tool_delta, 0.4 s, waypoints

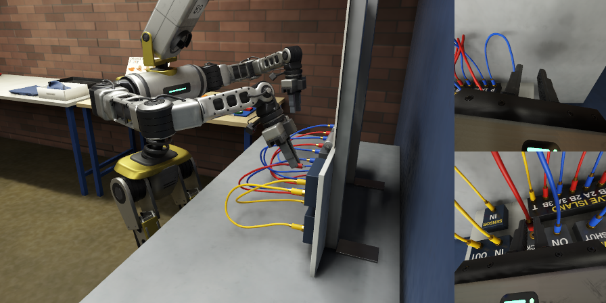R 180 389 893, 45 87 -21, 42 0 91, 13. L 264 362 1352, 10 99 -9, 65 1 76, 29. Base. Camera 569, -1 37 93, 100 1 0

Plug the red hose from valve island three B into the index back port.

R492497505499502498487 L500500500500500500500 B500500500
